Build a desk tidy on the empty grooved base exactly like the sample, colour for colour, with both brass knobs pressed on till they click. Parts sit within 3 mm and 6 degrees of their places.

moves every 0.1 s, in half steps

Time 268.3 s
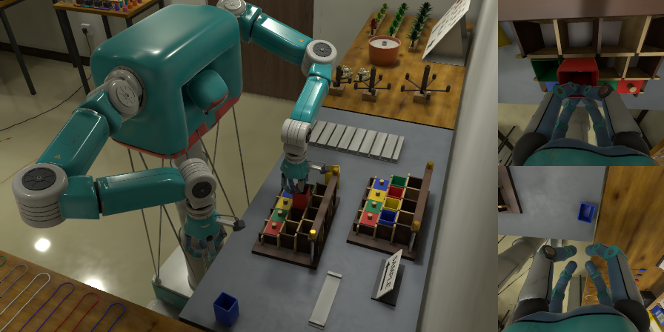C538 R465702431500600500410500456022t500482623i518500623m500518623r482500623e396637410 L522729510500600503538503407001t500506621i507500622m500492622r493500622e545656574

L498512501
L500522500
L500530500
L498532501
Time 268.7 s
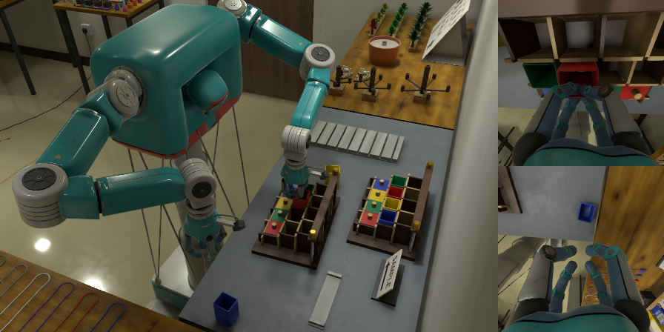C538 R465702431500600500410500456022t500482623i518500623m500518623r482500623e396637410 L523735509500600504538503407001t500506621i507500622m500492622r493500622e543658573

L498528501
L498518501
L498510501t500481487i468499471m501531474r531499474
Lt500493496i487500492m500512493r512500493
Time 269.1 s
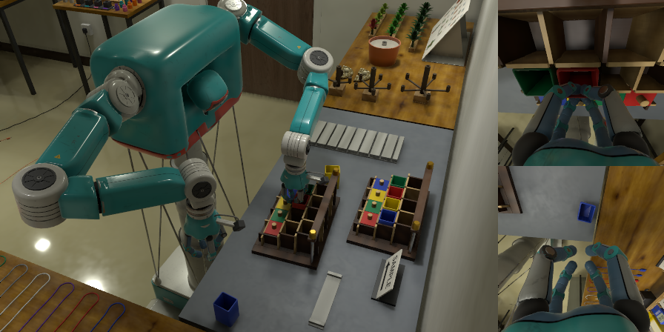C538 R465702431500600500410500456022t500482623i518500623m500518623r482500623e396637410 L523739509500600503538503407002t500507622i507500622m500492622r493500622e542661573

Lt500501500i501500500m500499500r499500500
Lt500502500i502500500m500498500r498500500
Lt500503500i503500500m500497500r497500500
Li503500500m500497500r497500500
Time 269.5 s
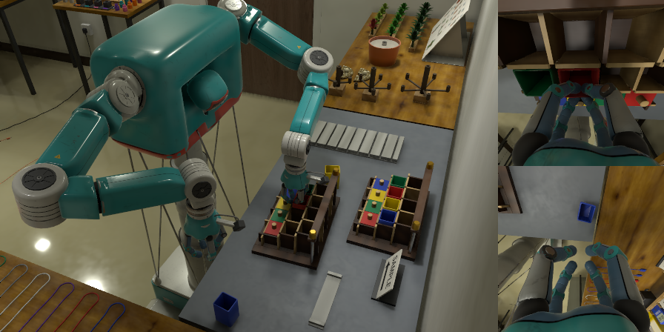C538 R465702431500600500410500456022t500482623i518500623m500518623r482500623e396637410 L523739509500600503538503407007t500510622i509500623m500489622r490500622e542661573

Lt500502499i503500500m500497500r497500500
Li503500500
Lt500502500m500500499r497500501
Lm500501500
Lt500501500r497500501
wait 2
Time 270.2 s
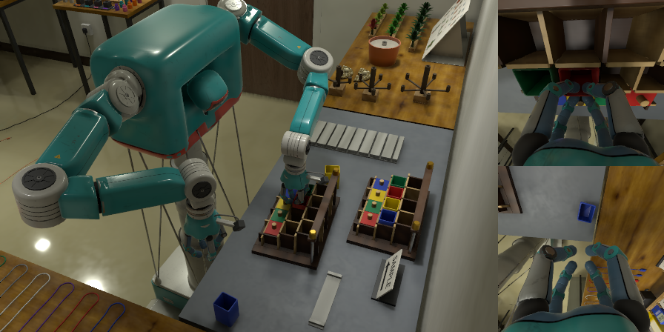C538 R465702431500600500410500456022t500482623i518500623m500518623r482500623e396637410 L523739510500600503538503407011t500512621i511500622m500488622r488500622e542661573

L500494500
L500486500
L500472500r500500501
L499462503t500499500r501500500
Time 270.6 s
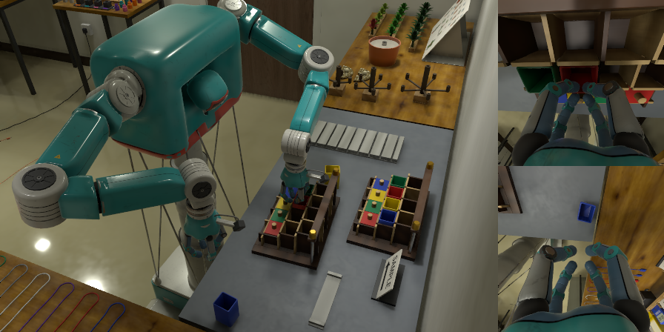C538 R465702431500600500410500456022t500482623i518500623m500518623r482500623e396637410 L523736509500600503538503407011t500512621i512500622m500488622r486500623e543660573

L504458507500506500500t500500501i502500500m500499500r501500500
L512458516500514500500t500501501r499500500
L524464530500524500500t500502501m500498500
L535470544500536500500t500503501i502500501m500497501r498500500
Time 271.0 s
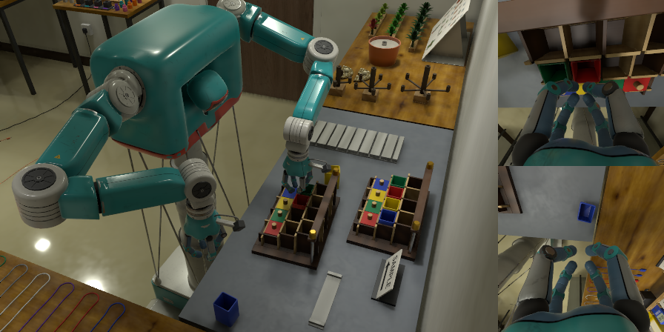C538 R465702431500600500410500456022t500482623i518500623m500518623r482500623e396637410 L525728513500600503528503404012t500513622i514500622m500487622r486500623e547654577

L546476556498546501500
L552480562498552501500
L554484565498556501500
L554486565498556501500
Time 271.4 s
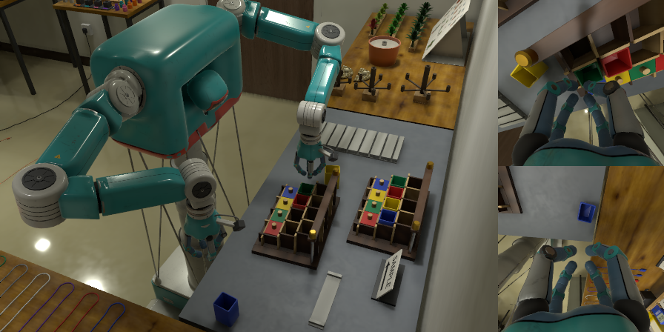C538 R465702431500600500410500456022t500482623i518500623m500518623r482500623e396637410 L535724524501600502496502400016t500515623i515500623m500485623r485500623e554648591

L553494564500554500500
L553502564500554500500
L551514565498554501500
L552524566498556501500
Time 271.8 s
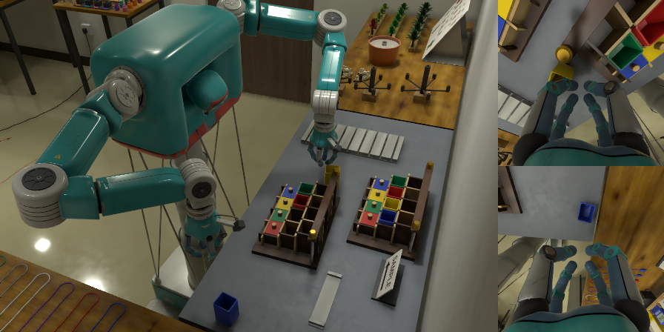C538 R465702431500600500410500456022t500482623i518500623m500518623r482500623e396637410 L548725540501600500451501413017t500515623i515500623m500485623r485500623e556644606

L548526560501552502500
L542526551501544502500
L531518537500532500500
L520510523498520501500
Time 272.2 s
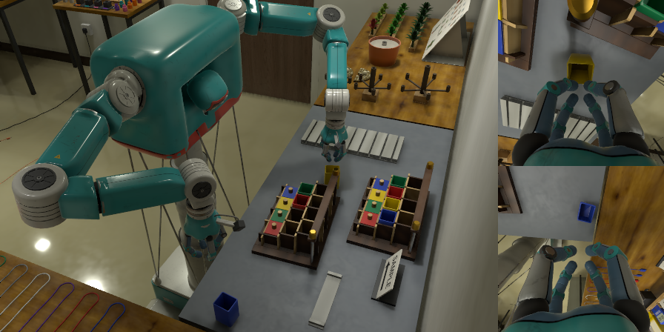C538 R465702431500600500410500456022t500482623i518500623m500518623r482500623e396637410 L557730551501600500426501433017t500515623i515500623m500485623r485500623e556644615

L509504511500510500500
hold
hold
L496504500
